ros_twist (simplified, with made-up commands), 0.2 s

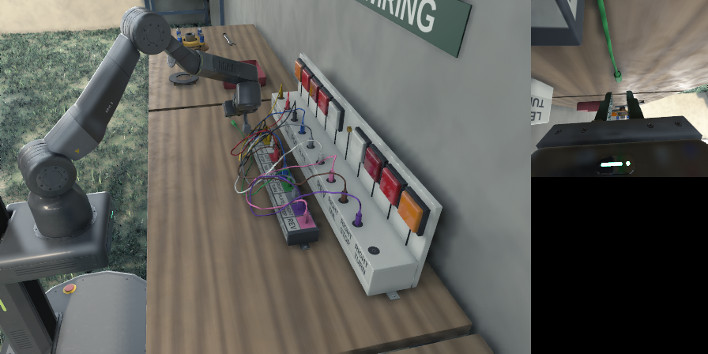R 609 376 833, -10 77 -63, -99 -13 0, 24. Base. Camera 407 -982 1520, 19 79 -58, 97 -23 0

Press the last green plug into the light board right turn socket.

twist: {linear: {x: 0.000, y: 0.000, z: 0.000}, angular: {x: 0.00, y: 0.00, z: 0.00}}
gripper: {position: 0.024}
cmd_vel: {linear: {x: 0.000, y: 0.000}, angular: {z: 0.00}}
